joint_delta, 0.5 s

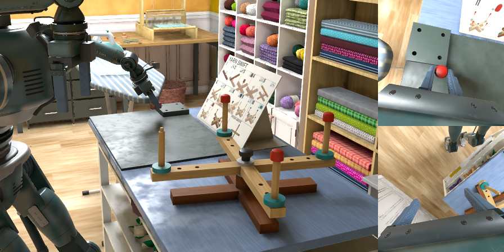R joints -7 126 28 110 -50 93 -148, 353 -326 360, 0 0 -100, 0 100 0, 110. L joints 86 116 -108 105 -107 40 24, 293 635 63, 45 23 -87, 46 -89 0, 29. Torso joints 397. Base. Camera 744 -1241 634, -16 93 -33, 99 17 0

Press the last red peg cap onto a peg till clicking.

R501501497501501498499500 L492480617622549626442472 B500500500
